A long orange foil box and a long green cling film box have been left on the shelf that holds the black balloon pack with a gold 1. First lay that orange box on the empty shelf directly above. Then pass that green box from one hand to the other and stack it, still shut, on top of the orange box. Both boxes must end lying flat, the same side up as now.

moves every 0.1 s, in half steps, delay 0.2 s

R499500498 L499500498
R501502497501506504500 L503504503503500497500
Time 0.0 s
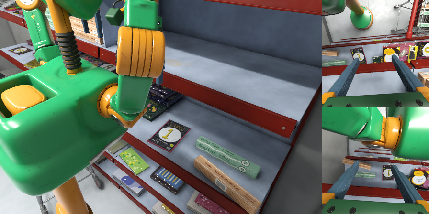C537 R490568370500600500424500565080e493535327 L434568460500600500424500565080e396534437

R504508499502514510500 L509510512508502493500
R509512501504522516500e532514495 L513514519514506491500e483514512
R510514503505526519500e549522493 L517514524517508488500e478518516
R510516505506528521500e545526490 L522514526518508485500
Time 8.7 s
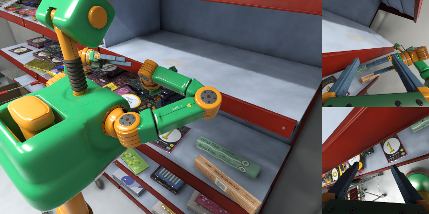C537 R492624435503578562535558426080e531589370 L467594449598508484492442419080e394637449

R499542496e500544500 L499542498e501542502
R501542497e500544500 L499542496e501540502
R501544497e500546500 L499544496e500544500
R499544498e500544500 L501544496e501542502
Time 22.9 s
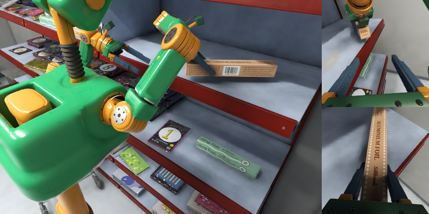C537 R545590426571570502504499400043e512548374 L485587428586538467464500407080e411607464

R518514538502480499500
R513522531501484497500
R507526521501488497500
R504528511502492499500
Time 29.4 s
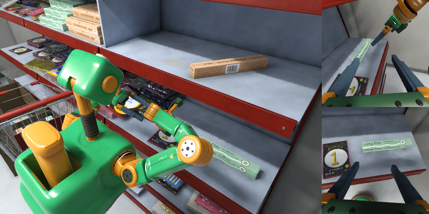C537 R524654410552576540561500421079e521608344 L485641428586538467464500407080e411661464

L499502498
hold
R502502499
R521516511503500497500
R545530524505498492500
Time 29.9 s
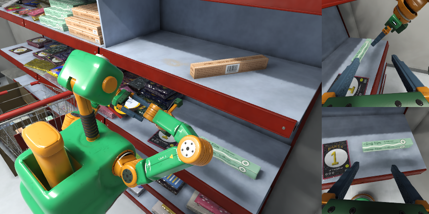C537 R524654410552576540561500421079e522608344 L485641428586538466464500407080e411661464

R564540534509498488500
R576546539510496488500
R583548540512496485500
R584548538514494484500
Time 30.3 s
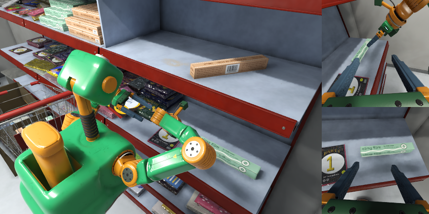C537 R533660415555572543561500421079e525612346 L485641428586538467464500407080e411661464

R585548535514492484500e524560496
R588546532512490485500e521566494
R591544529512490485500
R591542527514488484500
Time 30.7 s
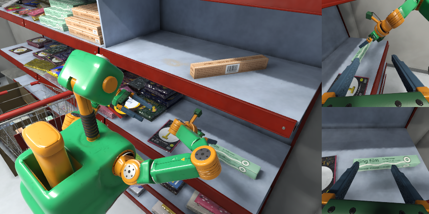C537 R551670425559563551565501424079e531624346 L485641428586538467464500407080e411661464

R589540523514486484500
R585536518514486484500
R572528510510488488500
R553522506507490491500
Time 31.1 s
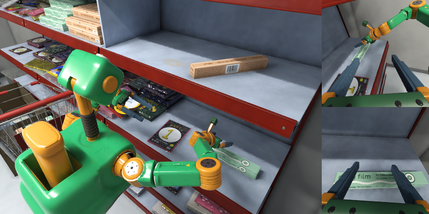C537 R571679432560552561571501429079e534634346 L485641428586538467464500407080e411661464

R529510502
R508502499503498497500
hold
hold
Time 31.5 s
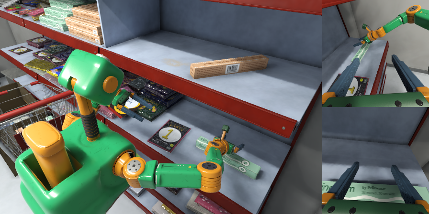C537 R583685434559545568576500434079e534639347 L485641428586538467464500407080e411661464

hold
hold
R498498501
R496498501
hold
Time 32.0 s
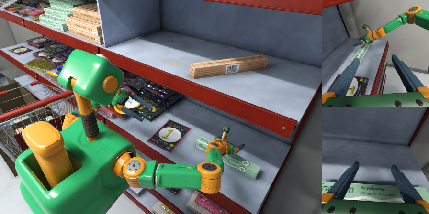C537 R584684434559544568576500435079e534639347 L485641428586538466464500407080e411661464

R498500501
hold
hold
R498520505
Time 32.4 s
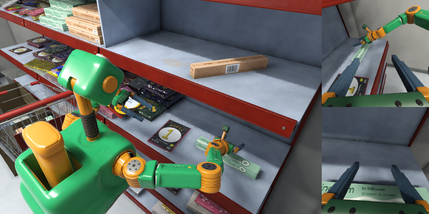C537 R584684434559544568576500435079e534639347 L485641428586538466464500407080e411661464

R498542513
R497548516500498500500
R496544512
R497536510500498500500
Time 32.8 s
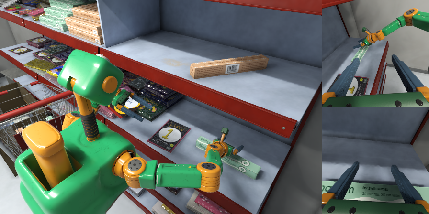C537 R584689436559544568576500435079e535642350 L485641428586538467464500407080e411661464

R498526507
R498520505
R496514501
R488508490
